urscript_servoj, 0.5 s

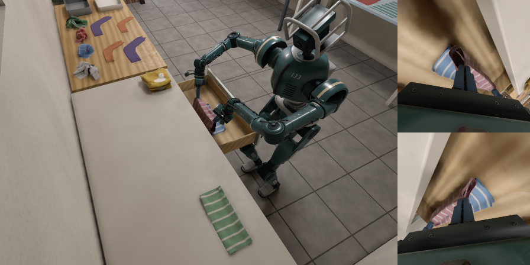R joints 9 77 -23 102 -85 60 -138, 420 -378 828, 25 39 -88, -47 -75 -47, 2. L joints 80 5 -103 94 61 -54 -49, 422 -136 830, 25 -40 -88, 47 -74 47, 3. Torso joints 369. Base. Camera 949 682 1879, -29 -57 -77, -90 44 1
servoj([0.1623, 1.3393, -0.3989, 1.7813, -1.4887, 1.0432, -2.4032]) # right
rq_move(250) # right
servoj([1.4021, 0.0928, -1.8037, 1.6359, 1.0628, -0.9416, -0.8530]) # left
rq_move(248) # left
set_torso([0.369])
set_base([0.000, 0.000, 0.0000])

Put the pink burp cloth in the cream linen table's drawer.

servoj([0.0569, 1.3701, -0.4024, 1.7896, -1.4555, 0.9271, -2.4533]) # right
rq_move(251) # right
servoj([1.3442, 0.0981, -1.8387, 1.6672, 0.9409, -0.9159, -0.7737]) # left
rq_move(249) # left
